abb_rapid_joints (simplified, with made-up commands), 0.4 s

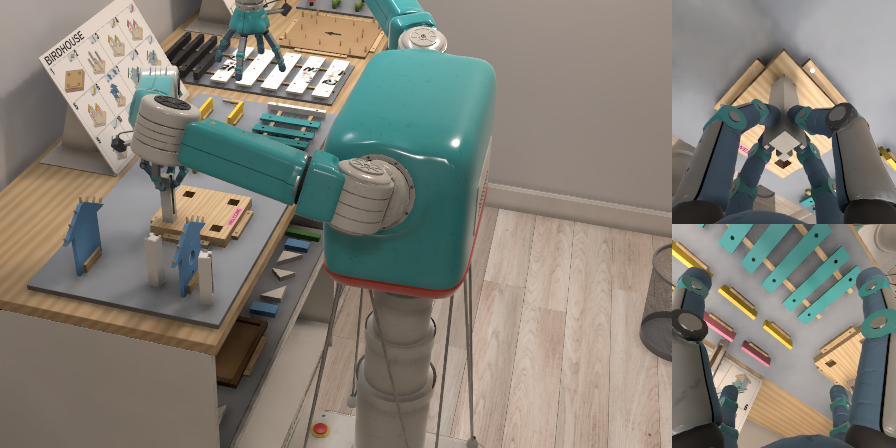R joints 95 79 -72 108 109 -95 -39, 428 -310 245, 0 1 -100, 0 100 1, 126, tips 0 -73 123, 72 0 123, 0 72 123, -72 0 123. L joints 104 27 -91 79 -74 76 70, 489 25 124, 2 0 -100, 100 1 2, 11, tips 0 13 122, 12 0 122, 0 -12 122, -12 0 122. Torso joints 391. Base. Camera -193 1414 1083, 19 -80 -57, -97 -26 4
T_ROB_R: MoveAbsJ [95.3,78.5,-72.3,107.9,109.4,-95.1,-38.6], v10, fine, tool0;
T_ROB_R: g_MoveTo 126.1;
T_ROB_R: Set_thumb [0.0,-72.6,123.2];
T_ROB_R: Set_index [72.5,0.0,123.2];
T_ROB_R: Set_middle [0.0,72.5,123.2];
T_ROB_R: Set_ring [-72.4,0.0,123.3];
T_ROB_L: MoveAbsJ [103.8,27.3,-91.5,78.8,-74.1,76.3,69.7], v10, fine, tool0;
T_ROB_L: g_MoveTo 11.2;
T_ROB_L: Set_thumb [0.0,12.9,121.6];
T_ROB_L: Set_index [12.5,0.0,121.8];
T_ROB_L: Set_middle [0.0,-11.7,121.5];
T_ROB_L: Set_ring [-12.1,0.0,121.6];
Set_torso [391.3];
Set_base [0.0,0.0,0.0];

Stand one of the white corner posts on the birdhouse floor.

T_ROB_R: Set_thumb [0.0,-72.5,123.2];
T_ROB_R: Set_index [72.3,0.0,123.3];
T_ROB_R: Set_middle [0.0,72.3,123.3];
T_ROB_R: Set_ring [-72.3,0.0,123.3];
T_ROB_L: MoveAbsJ [102.4,26.7,-92.3,78.8,-75.3,74.9,70.0], v50, fine, tool0;
T_ROB_L: g_MoveTo 0.0;
T_ROB_L: Set_thumb [0.0,-2.3,112.5];
T_ROB_L: Set_index [-10.5,2.0,106.8];
T_ROB_L: Set_middle [1.0,9.3,108.5];
T_ROB_L: Set_ring [9.9,2.0,107.6];
Set_base [0.1,0.0,0.0];
